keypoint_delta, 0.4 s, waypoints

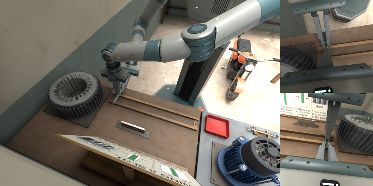R -99 645 545, -31 43 -85, -94 0 35, 13. L -112 620 514, 0 100 0, 94 0 -34, 0. Base. Camera 670, 2 77 63, 100 -2 0

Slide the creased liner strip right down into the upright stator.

R501501501495498501505498498 L500502500504500497496500500 B500500500
